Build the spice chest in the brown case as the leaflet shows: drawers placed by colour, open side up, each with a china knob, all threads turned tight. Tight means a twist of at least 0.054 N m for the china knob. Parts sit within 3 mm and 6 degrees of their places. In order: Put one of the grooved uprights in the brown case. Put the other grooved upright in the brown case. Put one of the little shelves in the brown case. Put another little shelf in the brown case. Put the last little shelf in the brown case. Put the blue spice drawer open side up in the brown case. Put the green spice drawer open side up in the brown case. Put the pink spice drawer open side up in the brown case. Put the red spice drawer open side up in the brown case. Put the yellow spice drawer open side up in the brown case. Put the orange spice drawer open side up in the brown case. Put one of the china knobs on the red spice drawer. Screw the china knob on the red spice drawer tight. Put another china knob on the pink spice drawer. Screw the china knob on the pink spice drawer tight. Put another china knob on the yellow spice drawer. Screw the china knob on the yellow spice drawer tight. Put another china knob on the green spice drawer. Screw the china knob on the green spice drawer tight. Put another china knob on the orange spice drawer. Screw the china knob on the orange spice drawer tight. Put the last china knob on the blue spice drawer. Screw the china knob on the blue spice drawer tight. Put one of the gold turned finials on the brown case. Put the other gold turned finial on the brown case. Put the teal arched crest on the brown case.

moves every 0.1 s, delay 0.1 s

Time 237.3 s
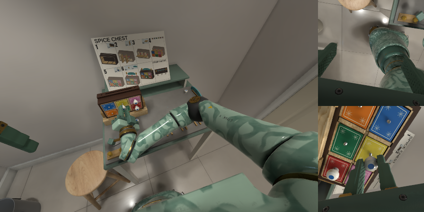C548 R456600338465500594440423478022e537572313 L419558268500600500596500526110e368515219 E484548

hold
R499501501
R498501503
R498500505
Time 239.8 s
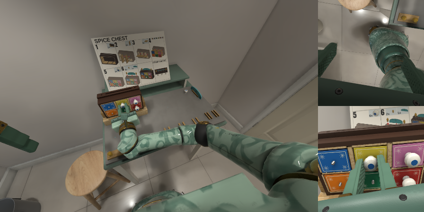C548 R454599342465501594594497535022e546595299 L419558269500600500596500526110e368515219 E484548

R500500500481501553500e501515480
R500500500480501553500
R500500500480500554500
R501500500481500553500
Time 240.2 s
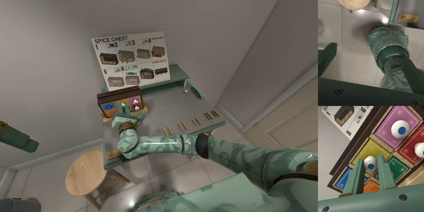C548 R454599342465501594565573523022e546602290 L419558269500600500596500526110e368515219 E484548

R501500499481501552500e498512480
R500500499480501552500
R500500499480500553500
R500500499480500554500
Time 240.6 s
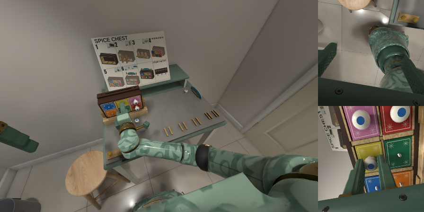C548 R454599342465501594494600497022e545607281 L419558268500600500596500526110e368515219 E484548

R500501499480501554500e494507478
R500501499480501554500
R500501499481500550500
R500500499488500532500
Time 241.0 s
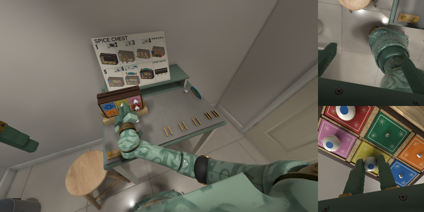C548 R454599342465500594426561472022e542611271 L419558269500600500596500526110e368515219 E484548

R500500499495500511510
R500500500499500502509
hold
hold
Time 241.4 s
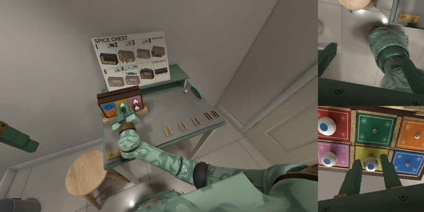C548 R454599342465501594412534467031e541612267 L419558269500600500596500526110e368515219 E484548

hold
hold
R500499499508500478500e504497512
R500498500516500456500
R500498501520499447500
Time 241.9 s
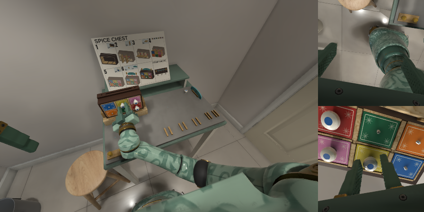C548 R454599342465501594417545469031e542611269 L419558269500600500596500526110e368515219 E484548

R500499500520499447500
R501499500520500446500e506491524
R501500500520500447500
R500500500520500447500
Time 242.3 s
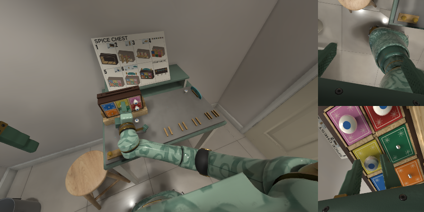C548 R454599342465500594486599495031e544608278 L419558269500600500596500526110e368515219 E484548

R500499500520500447500e502488523
R500499500520500446500
R500499500519500447500
R500500500519500447500e500485521
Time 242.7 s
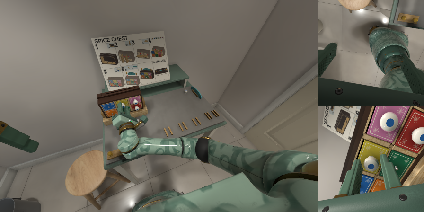C548 R454600342465500594560577522031e546603288 L419558269500600500596500526110e368515219 E484548

R501500500520500447500
R501499500520500447500
R500499500519500447500e497482520
R500499500519500446500
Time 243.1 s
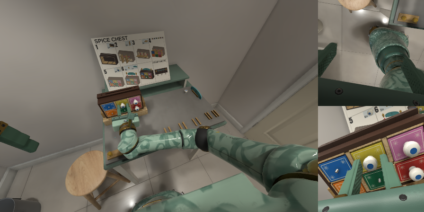C548 R454600342465500594594504535031e546597296 L419558269500600500596500526110e368515219 E484548

R500500500520500447500
R500499500520500447500
R500499500519500447500e493478517
R500499500519500447500
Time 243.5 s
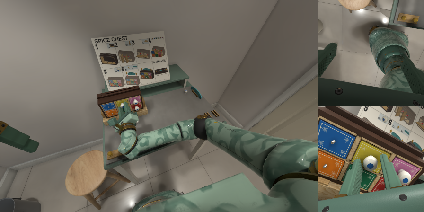C548 R454600342465500594571435527031e544589304 L419558269500600500596500526110e368515219 E484548

R500500499520500447500
R500500499519500447500
R500499500519500446500e488475513
R500499500520500447500
